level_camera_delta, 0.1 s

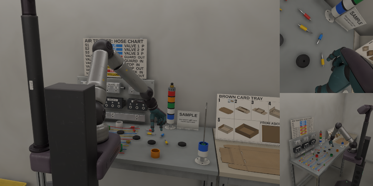R 107 538 1317, 6 94 -35, 60 25 76, 52, tips 15 1 125, 15 92 126, 7 44 74, -10 41 66, -21 39 59. Base. Camera 641, 0 24 97, 100 -1 0

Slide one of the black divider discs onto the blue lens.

R531523494513514521501t500500500i500501500m500500499r500500500l500500500 B500500500
